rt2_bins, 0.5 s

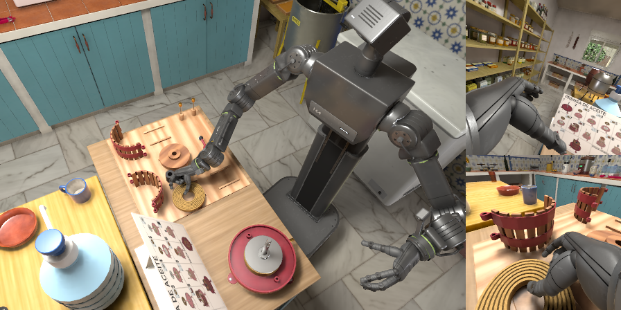R 589 -287 839, 55 28 -79, 39 -92 -5, 32, tips 13 9 104, 13 70 105, 6 36 62, -9 34 55, -18 33 50. L 486 345 1217, 49 -73 -49, -86 -49 -12, 81, tips 13 10 103, 18 -89 104, 3 -89 105, -11 -90 102, -24 -88 86. Base. Camera 913 269 1960, -44 -39 -81, -73 68 6

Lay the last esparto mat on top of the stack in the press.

0 128 128 125 128 128 128 172 128 132 128 128 125 128 128 128 128 128 128 128 128 128 128 128 128 128 128 128 128 0 128 128 128 128 128 128 128 128 128 128 128 128 128 128 128 128 128 128
